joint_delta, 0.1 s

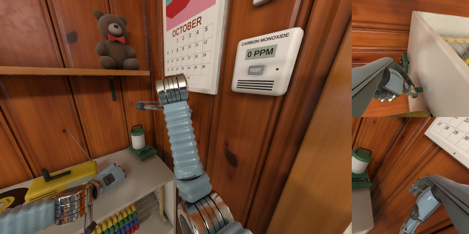R joints 78 -19 1 93 -27 -115 15, 571 84 278, 0 0 -100, 100 0 0, 108, tips 16 23 126, 25 155 127, 7 155 127, -11 156 122, -28 156 103. L joints 8 83 -24 127 5 -51 28, 511 372 33, 31 67 -68, -91 42 0, 0, tips 18 -77 127, 17 -102 127, 7 -72 76, -9 -61 60, -21 -61 52. Torso joints 390. Camera 138 16 491, 93 15 -32, 16 -99 0

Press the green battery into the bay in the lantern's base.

L500500500500500500500501t499494498i501507498m500501496r499499499l500499499
